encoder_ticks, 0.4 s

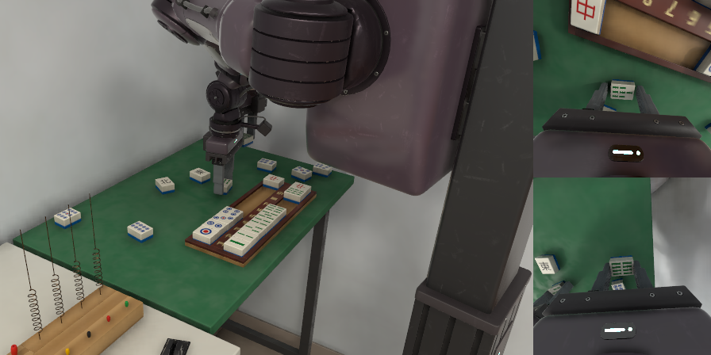R joints 91 40 -112 73 -70 7 -59, 561 -286 60, 0 0 -100, 6 -100 0, 39. L joints 92 -20 -128 59 -57 20 17, 478 -117 19, 0 0 -100, -39 92 0, 52. Torso joints 744. Base. Camera -237 686 568, 53 -72 -44, -78 -62 6
3085,2502,774,2883,1257,2124,1381,39,3093,1826,593,2715,1402,2277,2238,52,744,0,0,2048

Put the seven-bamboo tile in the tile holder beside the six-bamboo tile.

3085,2502,774,2884,1257,2124,1381,30,3093,1831,595,2718,1406,2277,2237,32,744,0,0,2048
